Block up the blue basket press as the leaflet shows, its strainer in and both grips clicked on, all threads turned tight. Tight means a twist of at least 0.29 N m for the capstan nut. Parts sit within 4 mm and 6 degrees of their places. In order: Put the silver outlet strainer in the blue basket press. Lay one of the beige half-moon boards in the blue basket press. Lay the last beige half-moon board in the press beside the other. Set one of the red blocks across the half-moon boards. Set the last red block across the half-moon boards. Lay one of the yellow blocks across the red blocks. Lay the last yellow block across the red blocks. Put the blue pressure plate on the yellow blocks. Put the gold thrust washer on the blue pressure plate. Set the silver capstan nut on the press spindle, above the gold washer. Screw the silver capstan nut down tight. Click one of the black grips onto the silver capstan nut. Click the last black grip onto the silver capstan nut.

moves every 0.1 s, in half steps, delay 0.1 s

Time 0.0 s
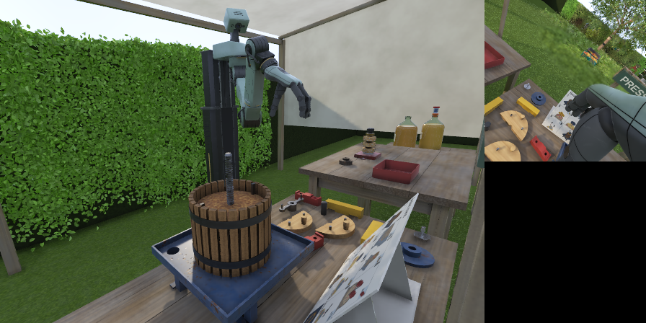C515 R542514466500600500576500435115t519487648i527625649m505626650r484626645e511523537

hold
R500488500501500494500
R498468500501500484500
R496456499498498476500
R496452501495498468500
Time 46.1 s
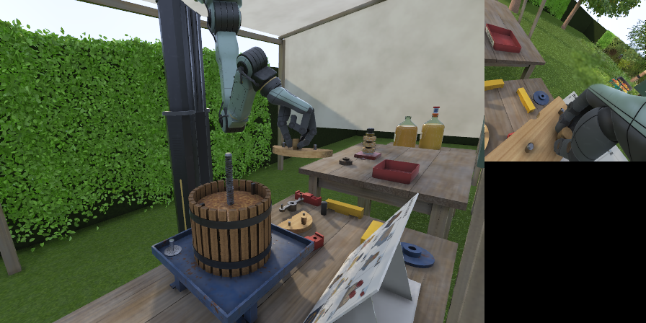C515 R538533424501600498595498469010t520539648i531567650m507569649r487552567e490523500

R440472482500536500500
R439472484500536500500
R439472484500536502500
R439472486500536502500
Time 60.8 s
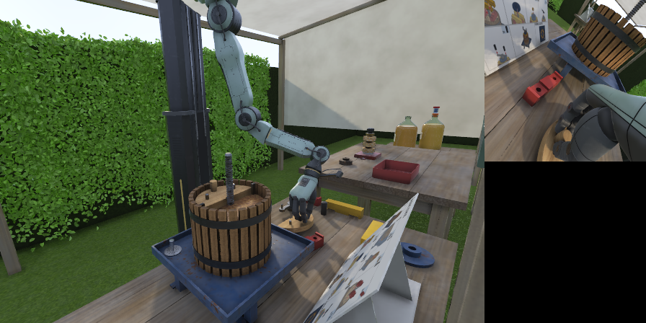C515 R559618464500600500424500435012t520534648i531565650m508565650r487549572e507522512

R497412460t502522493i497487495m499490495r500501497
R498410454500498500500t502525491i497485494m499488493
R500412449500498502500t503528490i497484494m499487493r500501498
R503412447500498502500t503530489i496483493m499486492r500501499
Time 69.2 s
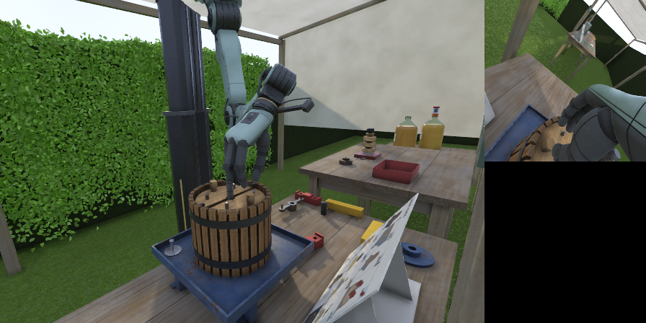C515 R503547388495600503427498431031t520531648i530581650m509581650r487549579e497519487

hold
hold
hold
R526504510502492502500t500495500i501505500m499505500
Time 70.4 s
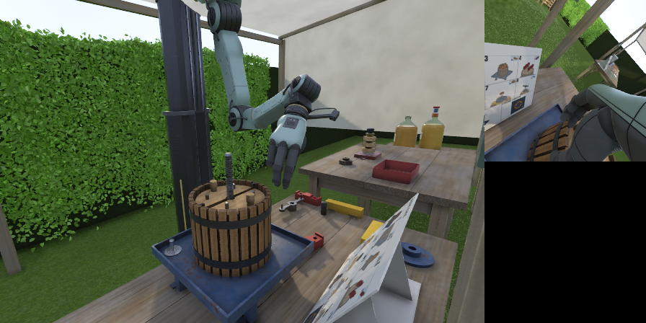C515 R529553401483598503460496408054t520520648i530593650m508593650r487549579e501521496

R549538538501468508500
R543542539502466510500
R539546540502466510500
R537550540502468510500
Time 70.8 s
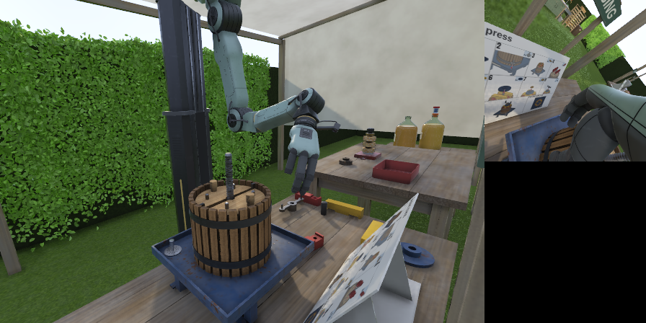C515 R539562409475597498486494401054t520520648i530593650m508593650r487549579e499523504

R535550541502468512500
R535552541502468512500
R533556541502468512500
R535558541500468512500
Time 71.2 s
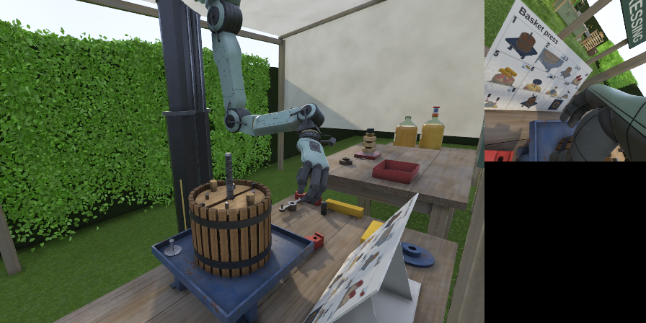C515 R547573418466594492511496401054t520520648i530593650m508593650r487549579e496524510

R538562542500468512500
R540566546500468512500
R542568546500470512500
R544570545500470510500
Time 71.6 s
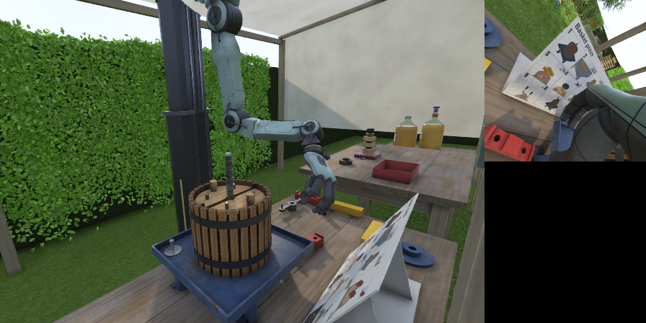C515 R554585426460590484532497405054t520520648i530593650m508593650r487549579e494524513

R544568543499472508500
R534558533499478506500
R522544523498486502500
R510524511500494500500
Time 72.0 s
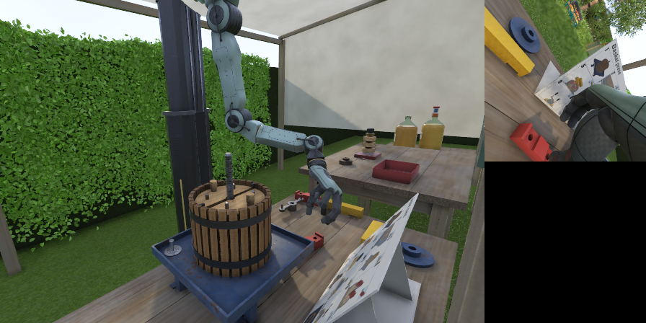C515 R563600435457587474551500414054t520520648i530593650m508593650r487549579e496524513

R503508504
hold
hold
R493518495
R484538490
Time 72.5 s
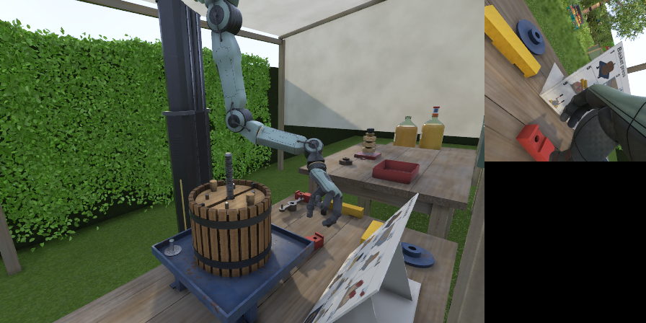C515 R564603436458586473553500415054t520520648i530593650m508593650r487549579e497524513

R480548487
R479550485
R480550487
R480546489i500499500
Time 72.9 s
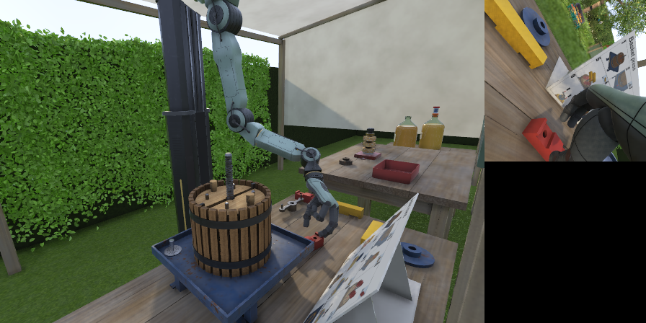C515 R560613433457586474553500415054t520520648i530593650m508593650r487549579e499524512

R485538492
R489526494
hold
R498502498
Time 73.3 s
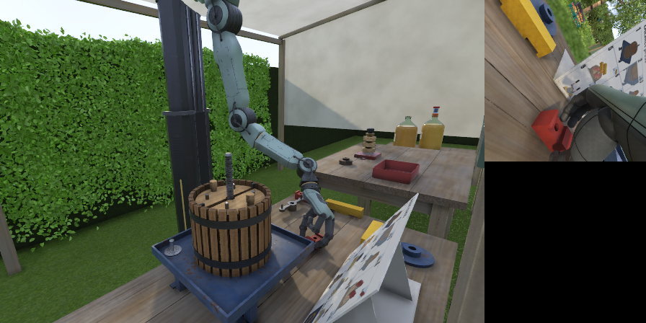C515 R557621432457586473553500415054t520520648i530592650m508593650r487549579e501523509

hold
Rt500501500i500499500m500498500
Rt500505500i500496500m500495500
hold
